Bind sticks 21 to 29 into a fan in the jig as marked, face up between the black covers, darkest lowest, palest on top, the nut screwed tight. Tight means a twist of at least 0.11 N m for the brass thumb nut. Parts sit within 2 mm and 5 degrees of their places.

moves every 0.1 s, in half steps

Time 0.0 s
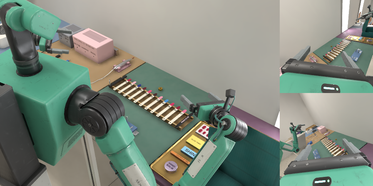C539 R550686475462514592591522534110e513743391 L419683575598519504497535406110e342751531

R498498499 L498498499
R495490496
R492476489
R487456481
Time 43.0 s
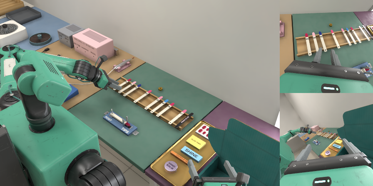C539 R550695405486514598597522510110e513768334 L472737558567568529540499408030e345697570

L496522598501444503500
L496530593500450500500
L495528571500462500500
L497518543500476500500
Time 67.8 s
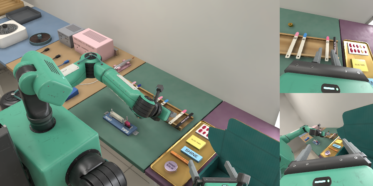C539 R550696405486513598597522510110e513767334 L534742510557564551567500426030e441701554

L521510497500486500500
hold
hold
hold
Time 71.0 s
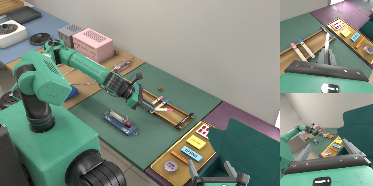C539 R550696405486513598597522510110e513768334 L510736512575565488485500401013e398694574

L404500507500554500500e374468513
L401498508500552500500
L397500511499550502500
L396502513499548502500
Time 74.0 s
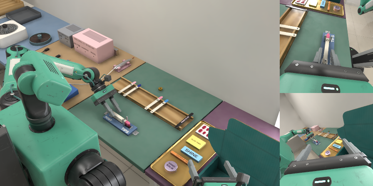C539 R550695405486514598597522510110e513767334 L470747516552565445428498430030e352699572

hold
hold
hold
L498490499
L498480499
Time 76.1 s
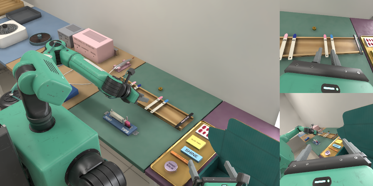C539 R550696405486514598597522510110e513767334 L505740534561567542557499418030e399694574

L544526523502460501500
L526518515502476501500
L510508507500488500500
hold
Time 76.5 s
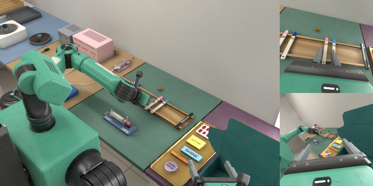C539 R550696405486514598597522510110e513767334 L510743537553567552570500429030e412698570

hold
hold
L496506500
L496514500
L496524498
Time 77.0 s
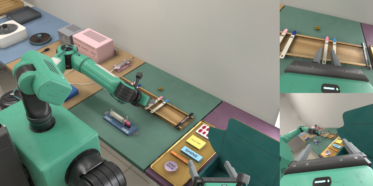C539 R550696405486513598597522510110e513767334 L510745537553567552570500428030e412699570

L496530498e503510499
L496526498e503508499
L496516498500500500479
L496508500
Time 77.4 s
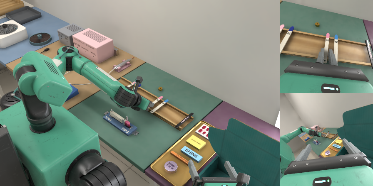C539 R550696405486513598597522510110e513768334 L510750537553567552570500428013e412701570

L497504501
hold
hold
L497496501
L496486500499504502500
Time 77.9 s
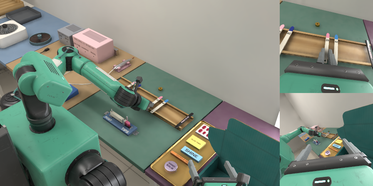C539 R550696405486514598597522510110e513768334 L510750537553567552569500428013e412701570

L493464497500516500500
L489446490501530498500
L483442485498546499500
L477448483498556499500e411464520
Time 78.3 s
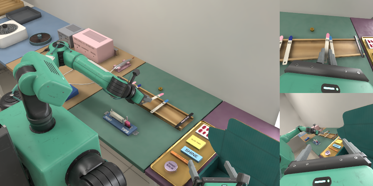C539 R550696405486513598597522510110e513768334 L507740534565567536548500412013e402696573

L469462481501560498500e404470516
L465478477500562500500e404482512
L457492473498562499500e407488505
L449498471498562499500e406486502
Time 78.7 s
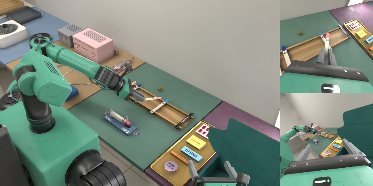C539 R550696405486513598597522510110e513768334 L499736529574567503504500400013e382691576

L440500472500564500500
L435500469500562500500
L430500469499560502500
L427500467499560502500
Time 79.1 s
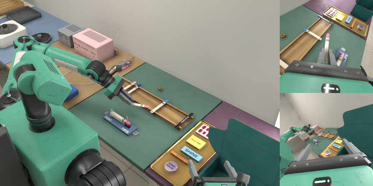C539 R550696405486513598597522510110e513767334 L485736523567567470460499408013e364688574

L422502468499558502500
L421506467499556502500
L435510474497544501500
L458516482498528499500
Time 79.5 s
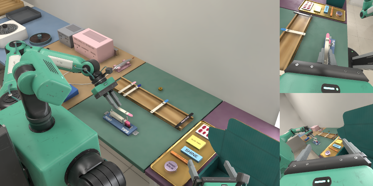C539 R550695405486514598597522510110e513767334 L471737517553567448431499428013e353693572

L477514492500514500500
L491510496
hold
hold
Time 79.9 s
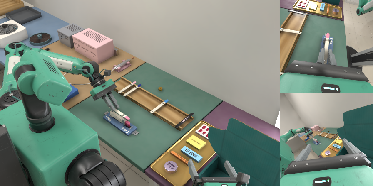C539 R550695405486514598597522510110e513767334 L469739516551567446428499431013e352695572

hold
L498502499
L498504499
L498508499
L498512499
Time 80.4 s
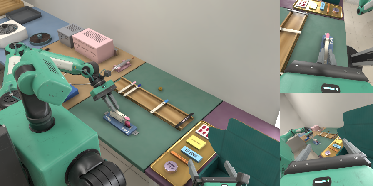C539 R550695405486514598597522510110e513767334 L469741516551567446428499431013e352695572

L498508499
hold
hold
L498504499
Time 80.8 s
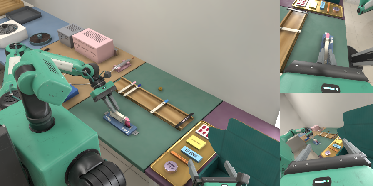C539 R550695405486514598597522510110e513767334 L469742516551567446428499431013e352696572

L498510499
L498514499
L498514499
L498510499
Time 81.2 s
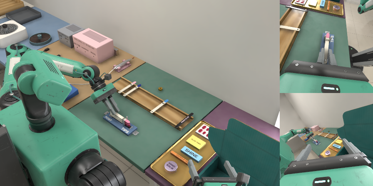C539 R550695405486514598597522510110e513767334 L469745516551567446428499431013e352697572

L500504500500500500517
hold
hold
hold
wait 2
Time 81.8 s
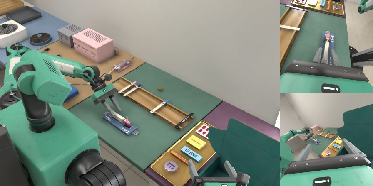C539 R550695405486514598597522510110e513767334 L469745516551567446428498431030e353697572

L498490499
L498478499500498500500
Re501500498 L500466504500490500500e492478498
L503458512500478500500
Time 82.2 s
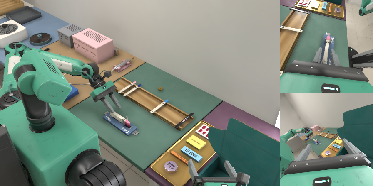C539 R550696405486514598597522510110e513767334 L470740517554567449432498427030e352695572

L505464522502460501500
L508476535502446501500
L510488545500440500500
L510496553500436500500
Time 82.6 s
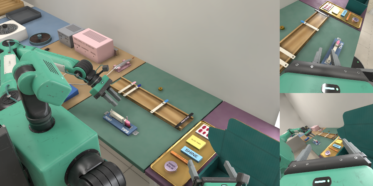C539 R550695405486514598597522510110e513767334 L472736525569568474466499406030e347690570

L510498562500436500500
L511498570500434500500
L510498576500434500500
L510498582500436500500e527502508
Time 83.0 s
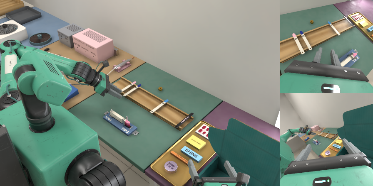C539 R550695405486514598597522510110e513767334 L475736541573568509513499401030e348691571

L510504591500436500500e532500511
L508510595500436500500e546504511
L508522595500438500500e547510513
L506532589502444501500
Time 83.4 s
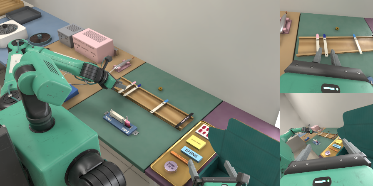C539 R550695405486514598597522510110e513767334 L477740561561568541556499417030e356691573

L503530568501458503500
L501520545499472502500
L499510521500486500500
hold
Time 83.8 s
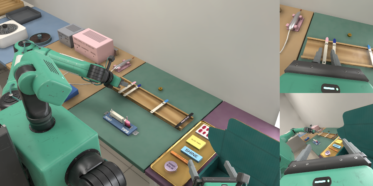C539 R550696405486514598597522510110e513767334 L477743570552568551570500429030e362694574

hold
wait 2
L498504499
L496512498
L497524496
